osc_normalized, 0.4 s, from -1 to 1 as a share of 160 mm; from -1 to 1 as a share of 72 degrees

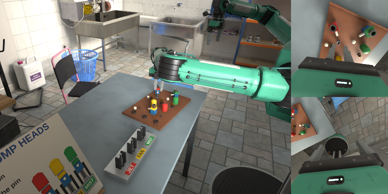R 549 -172 317, 0 0 -100, 0 -100 0, 110. L 679 171 75, 0 0 -100, -96 -28 1, 28. Camera 30 1045 642, 56 -66 -50, -75 -66 3

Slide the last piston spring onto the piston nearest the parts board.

[-0.001, 0.001, 0.001, 0.000, 0.000, 0.000, -1.00, 0.004, -0.005, -0.059, 0.000, 0.000, 0.000, 0.50]
